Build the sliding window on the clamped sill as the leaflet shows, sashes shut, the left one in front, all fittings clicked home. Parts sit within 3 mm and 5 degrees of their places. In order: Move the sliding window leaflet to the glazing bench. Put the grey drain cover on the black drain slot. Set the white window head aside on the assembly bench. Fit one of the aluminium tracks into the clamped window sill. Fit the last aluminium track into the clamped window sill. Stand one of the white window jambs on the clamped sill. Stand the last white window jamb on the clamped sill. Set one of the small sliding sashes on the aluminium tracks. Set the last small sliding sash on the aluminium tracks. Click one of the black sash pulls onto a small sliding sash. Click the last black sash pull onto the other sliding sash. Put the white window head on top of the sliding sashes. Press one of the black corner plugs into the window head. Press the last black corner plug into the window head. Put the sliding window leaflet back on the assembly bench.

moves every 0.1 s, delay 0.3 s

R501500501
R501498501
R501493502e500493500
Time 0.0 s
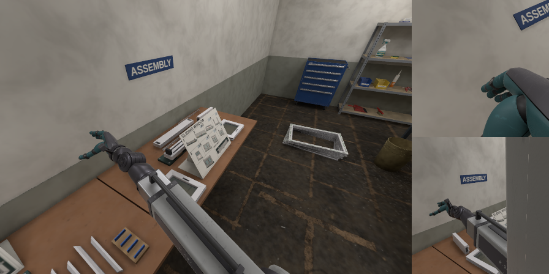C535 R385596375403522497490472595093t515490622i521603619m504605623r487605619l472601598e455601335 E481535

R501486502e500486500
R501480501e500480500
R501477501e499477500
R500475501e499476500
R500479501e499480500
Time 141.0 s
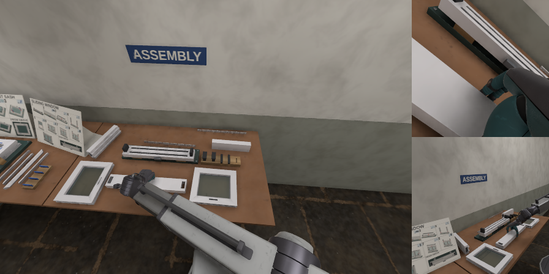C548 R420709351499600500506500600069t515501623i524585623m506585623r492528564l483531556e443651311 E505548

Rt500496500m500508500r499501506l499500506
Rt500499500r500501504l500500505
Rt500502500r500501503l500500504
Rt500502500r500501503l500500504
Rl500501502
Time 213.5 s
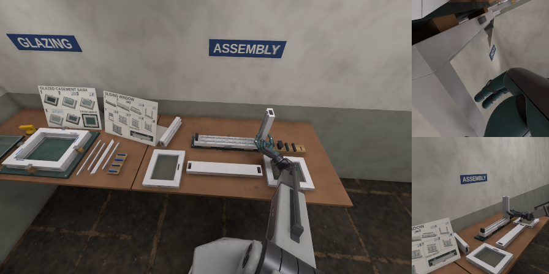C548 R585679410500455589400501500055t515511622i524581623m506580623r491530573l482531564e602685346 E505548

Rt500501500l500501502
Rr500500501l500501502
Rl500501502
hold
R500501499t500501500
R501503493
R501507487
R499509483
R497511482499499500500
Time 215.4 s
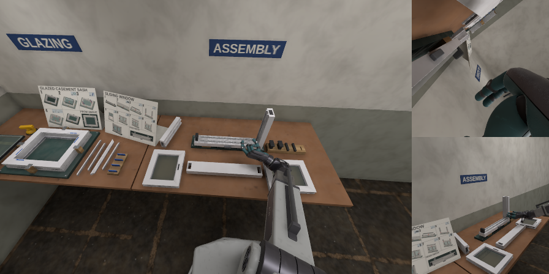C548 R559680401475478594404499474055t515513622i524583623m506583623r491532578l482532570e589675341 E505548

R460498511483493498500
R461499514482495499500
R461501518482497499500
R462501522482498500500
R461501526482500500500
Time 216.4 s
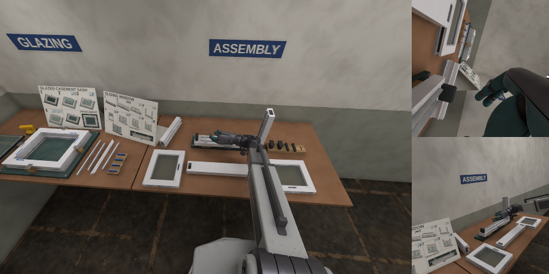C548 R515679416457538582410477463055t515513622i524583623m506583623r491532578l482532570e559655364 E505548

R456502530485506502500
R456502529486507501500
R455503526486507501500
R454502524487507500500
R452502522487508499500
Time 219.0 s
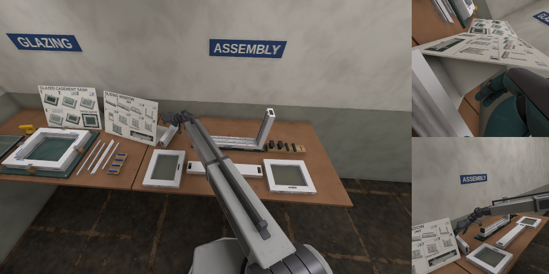C548 R441689450489587547405476522055t515513622i524583623m506583623r491532578l482532570e483646401 E505548

R501516501
R501517500
R501517500
R501517500
R501516500
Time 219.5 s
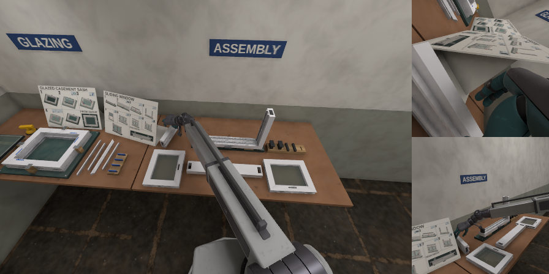C548 R441696450489587547405476522055t515513622i524583623m506583623r491532578l482532570e483651401 E505548

R499512500
R497507501
R498503501
hold
hold
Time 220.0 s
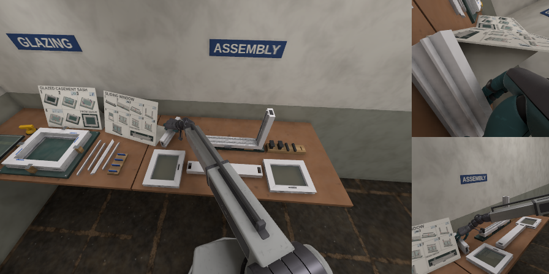C548 R441705450489587547405476522055t515513622i524583623m506583623r491532578l482532570e483659402 E505548

hold
hold
R501500500
R500500500
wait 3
Rt500503500i500499500m500497500
Rt500505500i500497500m500495500
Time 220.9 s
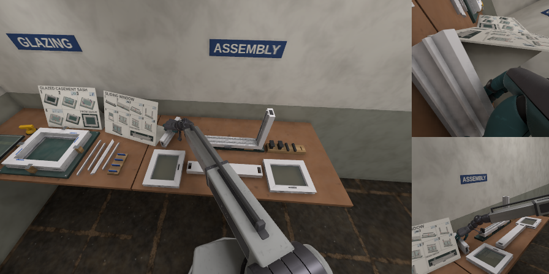C548 R440706450489587547405476522055t515513622i524583623m506583623r491532578l482532570e482660402 E505548

Rm500495500
Ri500497500m500495500
Ri500497500m500495500
Ri500497500m500495500
Rt500501500i500497500m500495500
Rt500502500i500495500m500495500
Rt500503500i500493500m500495500
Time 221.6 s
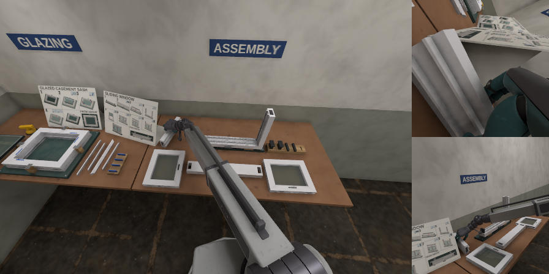C548 R440706450489587547405476522045t515517622i524579623m506576623r491532578l482532570e482660402 E505548

Rt500505500i500493500m500495500
Rt500505500i500493500m500495500
Rt500506500i500498500m500495500
Rt500502500m500499500
Rt500507498i499495499m500498499r500499499
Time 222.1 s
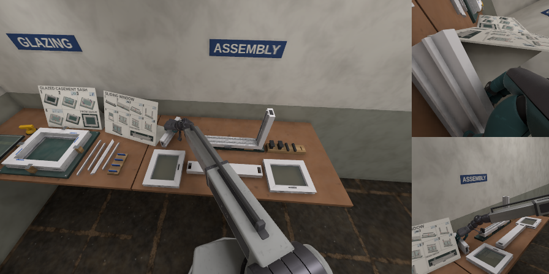C548 R440706450489587547405476522034t515520622i524571623m506568623r491532578l482532570e482660402 E505548

Rt501512496i499491498m500495497r500499496l501499497
Rt501516495i499490498m500492497l502499496
Rr500499496
Rt501516496i499494499r500499496l502500496
Rr500499496l501499496
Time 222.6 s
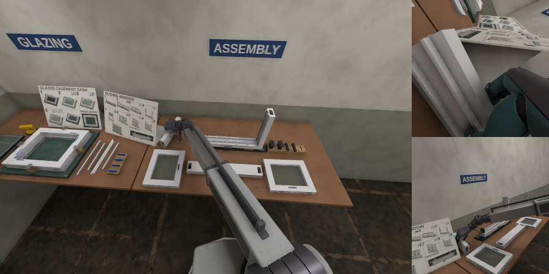C548 R440706450489587547405476522028t515523622i524567623m506566623r491531577l482532569e482660402 E505548

Rr500499496l501499496
Ri499493499r500499496l501499496
R501495500r500499496
R501488500500500501500r500499496l500500498
R503482499501499501500r500499496l500501498
R505479499504498500500
R508479498508497500500r500500496l500501499
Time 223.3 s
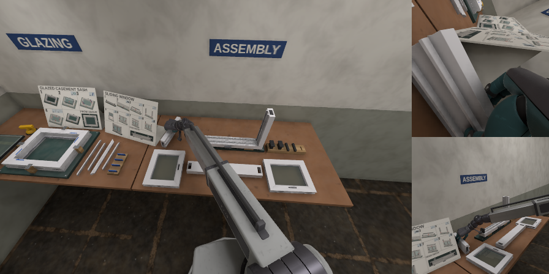C548 R440705450489587547405476522027t515524622i524566623m507565623r492529570l484530560e482659402 E505548

R513483496512496499500
R517485495515495499500
R519486495517495499500
R521485495517496498500
R522485495517497497500
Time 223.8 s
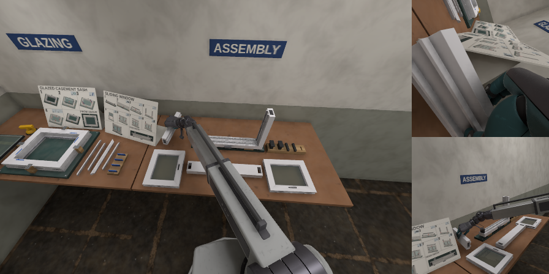C548 R443695450487581557404474515027t515523622i524566623m507565623r492528565l483531557e487653398 E505548

R521483494518497497500
R522480494519497497500
R522478494518498497500
R521477493518498497500
R519476491518498497500
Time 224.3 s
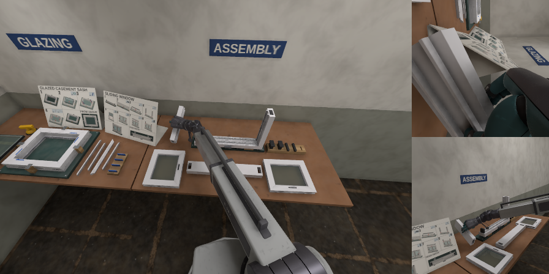C548 R454686447485559579403476499027t515523622i524566623m507565623r492528565l483531557e497653387 E505548

R519476490518498497500
R518477489518498497500
R517478486519498497500
R517481485519498497500
R518484484518499496500
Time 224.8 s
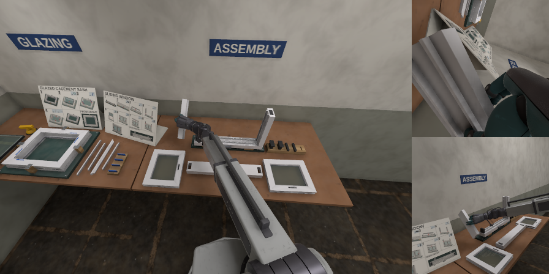C548 R465672443484530594402484488027t515523622i524566623m507565623r492528565l483531557e508651378 E505548

R517486483518500496500
R516487482519500497500
R517489482518501497500
R519491482518502496500
R518493483518503496500
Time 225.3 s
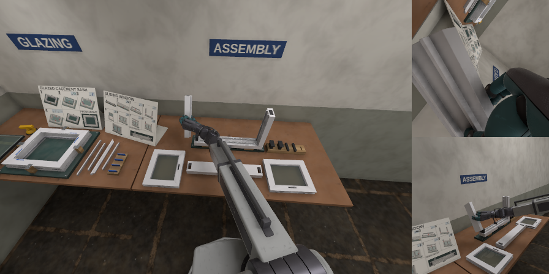C548 R474661434482498598402496482027t516524622i524566623m507565623r492528565l483531557e516652367 E505548

R517496485516504497500
R515500490512504498500
R511505497509503499500
R506506501505501499500
R503503501
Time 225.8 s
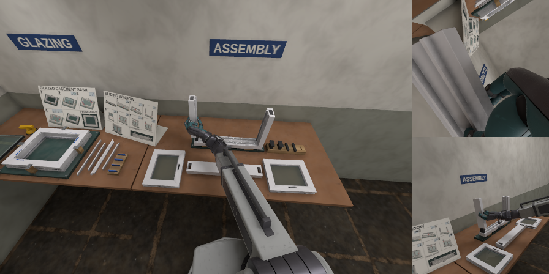C548 R483655424485466593401508487027t516524622i524566623m507565623r492528565l483531557e523657357 E505548

hold
R501499500500501500500
hold
Ri500495499r500501498l501500500
R501501501501500501500
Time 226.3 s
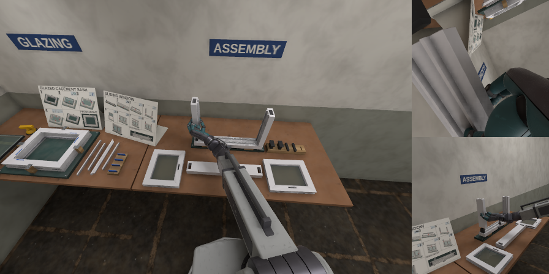C548 R486657423486459590401511490027t516524622i524566623m507565623r492528565l483531557e525661357 E505548

R501504502
R500505503501500501500
R500505503502500502500
R501503502
hold
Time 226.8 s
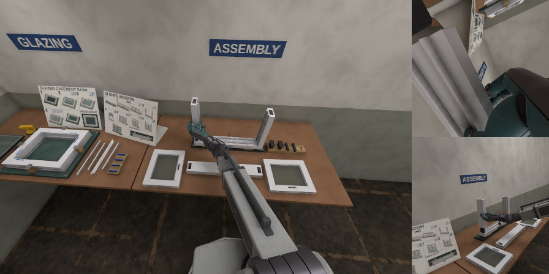C548 R486658423487458590401511491027t516524622i524566623m507565623r492529564l483531557e524663357 E505548

R501500501
hold
hold
R502502501
R502505501500499501500
R502506500
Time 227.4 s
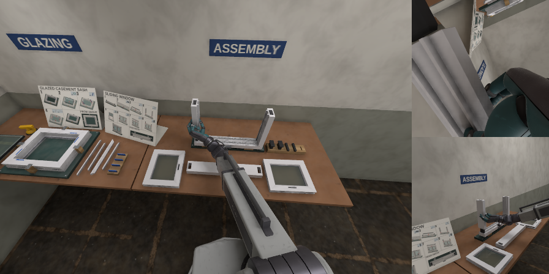C548 R486659424488456589401509491027t516524622i524566623m507565623r492529564l483531557e524665358 E505548

R501507500
R501509501
R501510501
R501512501
R501513501
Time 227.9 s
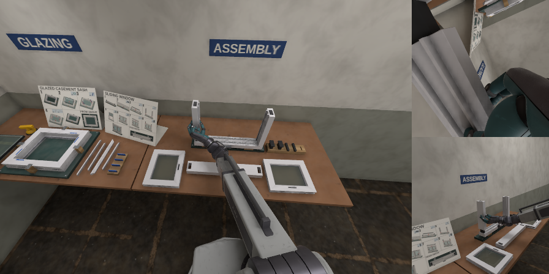C548 R486662424488456589401508490027t516524622i524566623m507565623r492529564l483531557e524668358 E505548

R501511500
R501508500
R501504501
hold
hold
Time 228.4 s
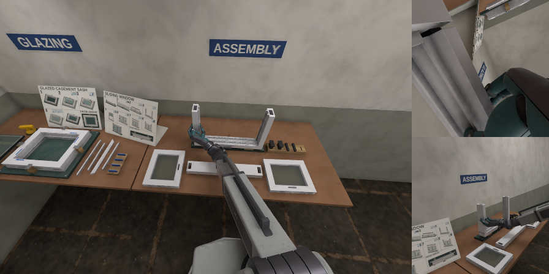C548 R486669424488456589401508490027t516524622i524566623m507565623r492529564l483531557e524674359 E505548

Rt500512497i500496499m499494498
Rt500504499i500499500m500498499r500500499
Rt500499500i500501500m500501500r500500501
Rr499500500
Rt500499500i500501500m500501500r500500499
Rt500499500i500501500m500501500r500500499
Rt500497500i500503500m500503500
Rt500494500i500508500m500508500r500500503l500500503
Rt500492500i500511500m500511500r499501507l499500505
Rt500491500i499512500m499512500r499501505l499501510
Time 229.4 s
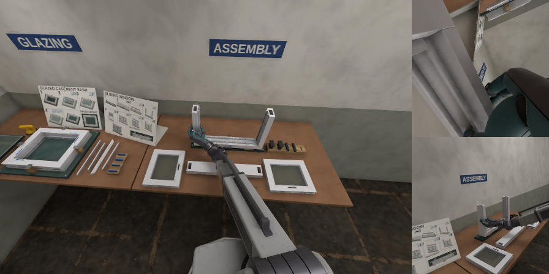C548 R486670424488456589401508490031t515522622i524568623m507567623r493529565l483531557e524675359 E505548

Rt500494500m499509500l500500506
Rt500498500r500501503l500501504
Rr500501503l500501502
Rr500501503l500501502
Rr499501503l500501502
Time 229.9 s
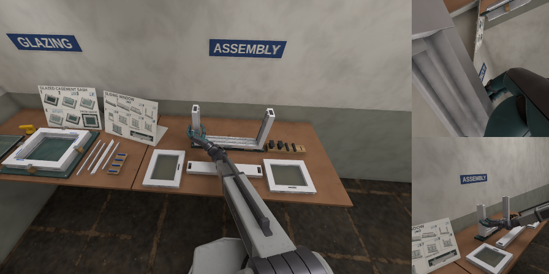C548 R486670424488456589401508490056t515511622i524582623m506582623r492530571l482531565e524675359 E505548

Rr499501503l500501502
Rl500501502
R501501500t500502500i500499500m500498500r500500502l500500504
R503502497t500505500l501500503
R506503494t500512498i500495500m500494499r500499497l501499499
R506506488t500501500i500501500m500499500r500500499l500500501
R505509481t500496500i500501500m500501500l500500501
R504510478r500500501
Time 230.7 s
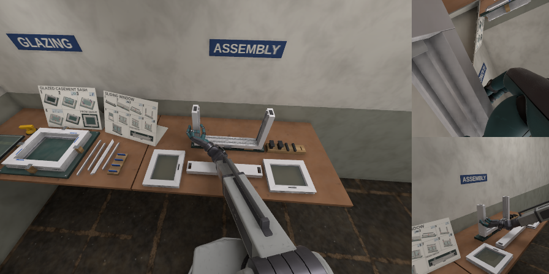C548 R486671423488456589401508490053t515514622i523582623m506582623r491532578l482532570e524675358 E505548

R504509479t500497500
R505498483502501503500
R507485488504501507500
R510470494506502512500
R513459497507503515500
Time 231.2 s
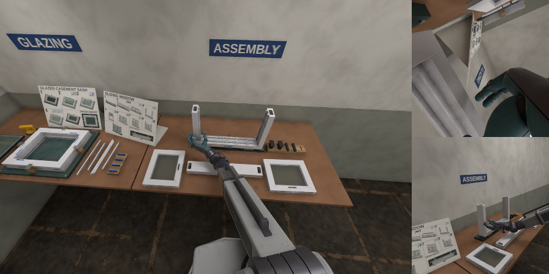C548 R487677414488456589401508491053t515514622i523582623m506581623r491531578l482532570e525680349 E505548

R515455498508504516500
R517455499508505516500
R520457498508505516500
R522459497509505516500
R524460497509506517500
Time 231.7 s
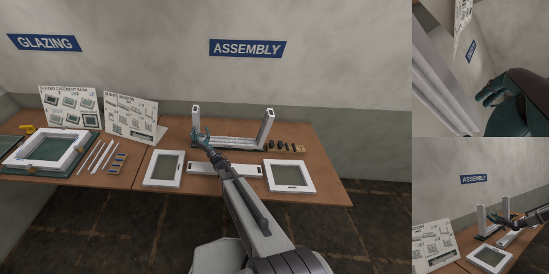C548 R493659409503446584401487495053t515514622i523582623m506581623r491531578l482532570e524674346 E505548

R526462496508506517500
R528465495508506516500
R529468494508507516500
R530470494507507517500
R531472493507507517500
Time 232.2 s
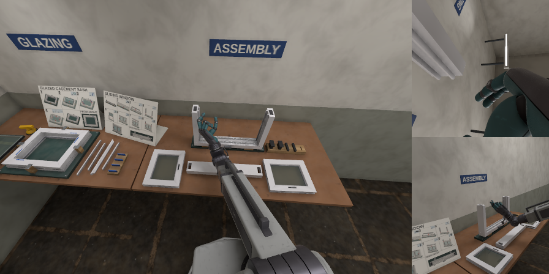C548 R506636407528439574409458500053t515514622i523582623m506581623r491531578l482532570e523665346 E505548

R532475492507507516500
R533479492506507516500
R534481492505508517500
R535484492505508517500
R535487491505508517500
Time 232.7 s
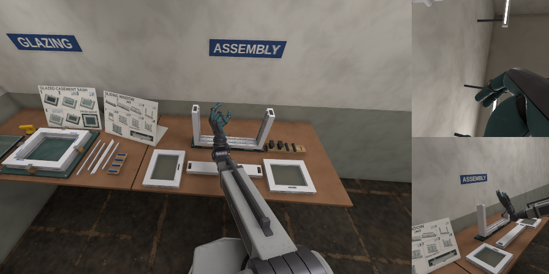C548 R523620402555443561426433503053t515514622i523582623m506581623r491531578l482532570e523657345 E505548

R535491491504508517500
R535494491504508517500
R536497491503508517500
R536501492502508517500
R535503492502508518500
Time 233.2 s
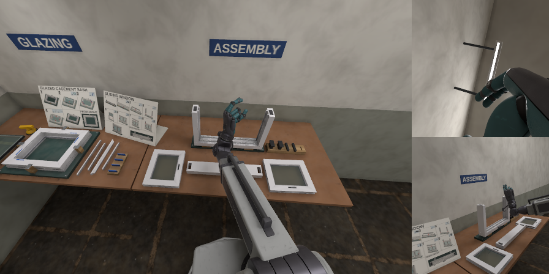C548 R542613396578459547451413505053t515514622i523582623m506581623r491531578l482532570e524649345 E505548

R535507493501508518500
R535511494500507518500
R534514495499506518500
R534517496498506518500
R533521497498505518500
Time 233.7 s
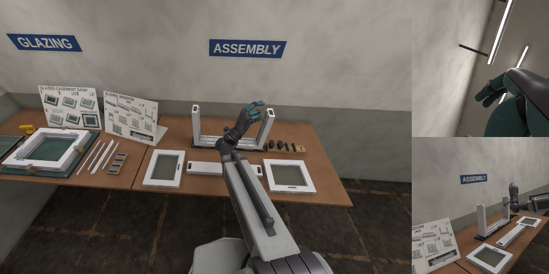C548 R562614391593485534482402506053t515514622i523582623m506581623r491531578l482532570e526643345 E505548

R532523498498504518500
R532526499498504519500
R531528499498503519500
R530530500497503519500
R529532501497502519500
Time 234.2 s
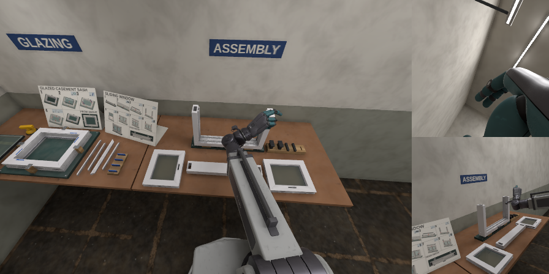C548 R580626387595517524516402508053t515514622i523582623m506581623r491531578l482532570e532639345 E505548

R528534502499501519500
R527535502499501519500
R526536502499500519500
R526536501500500519500
R525536501501500520500
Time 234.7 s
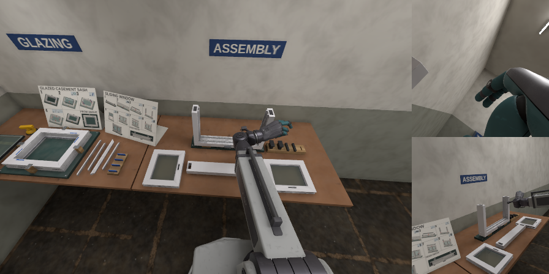C548 R596644387584550519549413510053t515514622i523582623m506581623r491531578l482532570e541638347 E505548

R524536501502500519500
R524534500503501519500
R523532499503501519500
R523530496503502518500
R524527491502503518500
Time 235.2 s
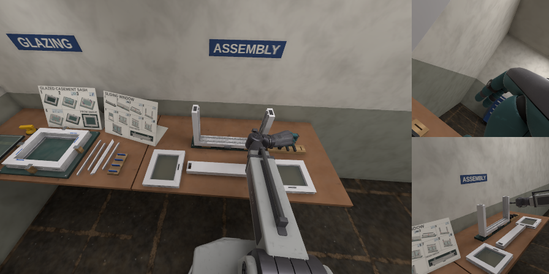C548 R609665387562576520576436509053t515514622i523582623m506581623r491531578l482532570e555640347 E505548

R524521485499505517500
R522515480496506516500
R517508478493506514500
R511502477490505511500
R506500482491503508500
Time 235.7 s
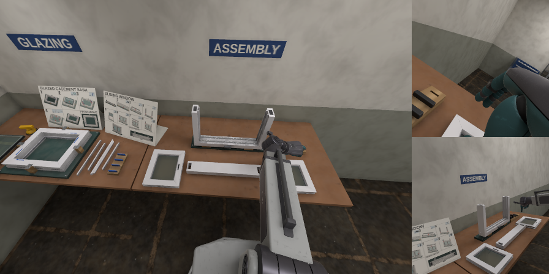C548 R622680382534592520594465502053t515514622i523582623m506581623r491531578l482532570e573639345 E505548

R503499488494501506500
hold
hold
hold
hold
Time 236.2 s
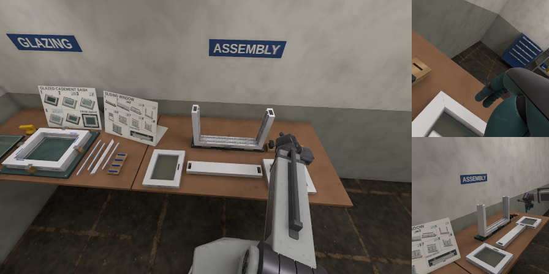C548 R625684371516599506599484498053t515514622i523582623m506581623r491531578l482532570e580635343 E505548

hold
R501501500499500500500
hold
hold
hold
B497497500
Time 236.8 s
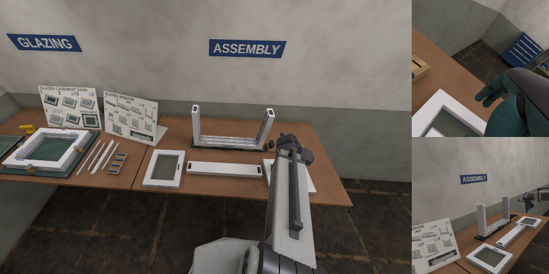C548 R625684371515599505599485498053t515514622i523582623m506581623r491531578l482532570e581635343 E505548

B490489500
B482479500
B477472500
B476471500
B479476500
B487485500
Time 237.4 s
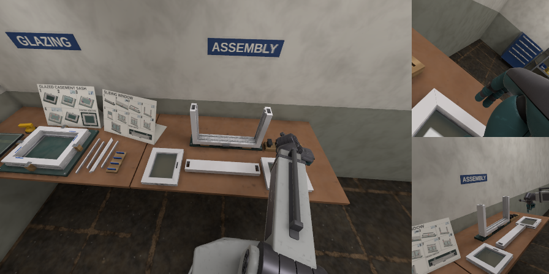C548 R626684369516599504599484498053t515514622i523582623m506581623r491531578l482532570e582634341 E505548

hold
hold
hold
hold
hold
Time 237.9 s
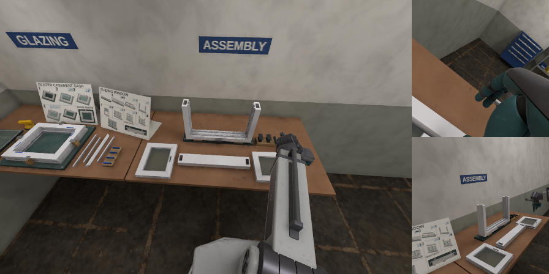C548 R626685372515599505599485499053t515514622i523582623m506581623r491531578l482532570e581636344 E505548

hold
hold
R502506504500501503500
R505513508500501506500
R509521510499501509500
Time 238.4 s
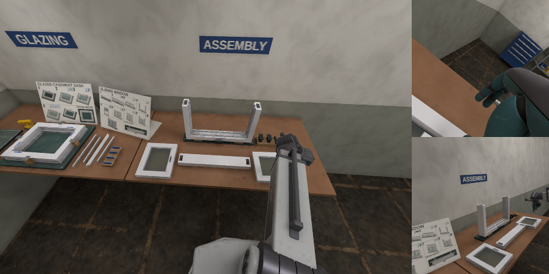C548 R626685371515599505599485499053t515514622i523582623m506581623r491531578l482532570e582636342 E505548

R511527511498501512500
R512528511498501514500
R512526511498501515500
R509522510499500514500
R506519509499500512500
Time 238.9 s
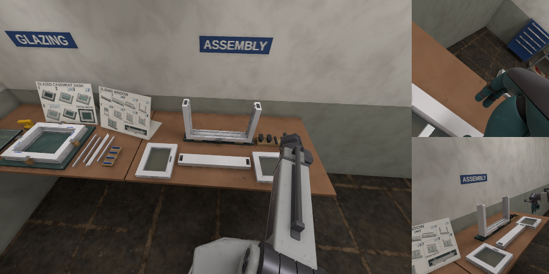C548 R629694374502600503600498497053t515514622i523582623m506581623r491531578l482532570e590640348 E505548

R504517506499500507500
R501514503500500503500
R500508501
hold
hold
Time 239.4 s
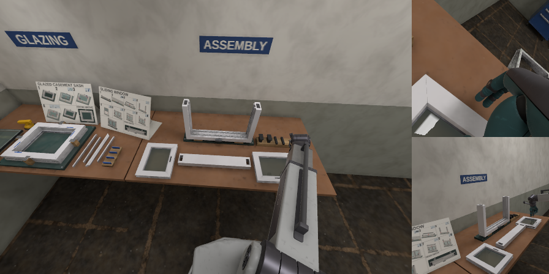C548 R632706379479598500598521496053t515514622i523582623m506581623r491531578l482532570e603646355 E505548

hold
R500505500
R500509500499501500500
R501511500
R501511501
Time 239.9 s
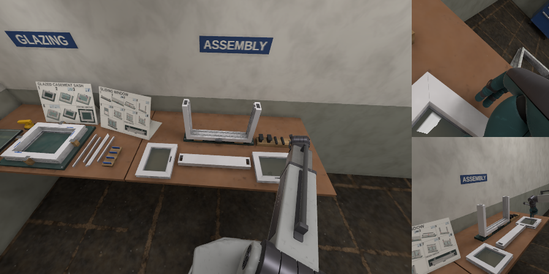C548 R632708379479598501598521496053t515514622i523582623m506581623r491531578l482532570e604647355 E505548

R500509501
R500506500
R500504500
hold
hold
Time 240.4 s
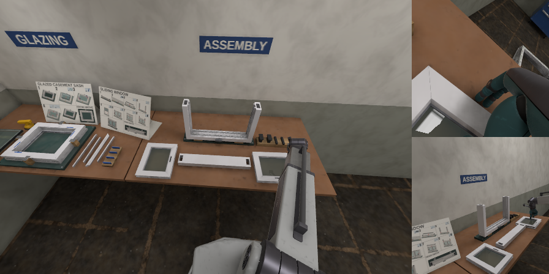C548 R632714379479598500598521495053t515514622i523582623m506581623r491531578l482532570e604652356 E505548

hold
Rt500503500i500498500m500497500
Rt500504500i500496500m500495500
Rt500504500
Ri500497500m500495500
Ri500496500m500495500
Rt500501500i500495500
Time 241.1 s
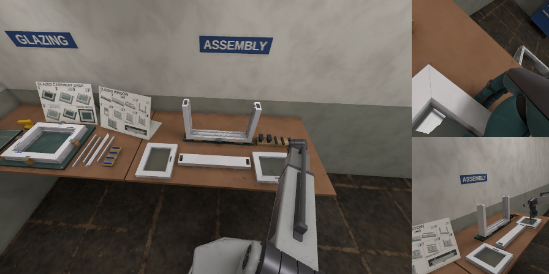C548 R632714379479598500598521495047t515516622i523579623m506578623r491531578l482532570e604653356 E505548

Rt500502500i500494500m500496500
Rt500503500i500494500m500496500
Rt500504500i500494500m500496500
Rt500505500i500494500m500496500
Rt500505500i500498500m500495500
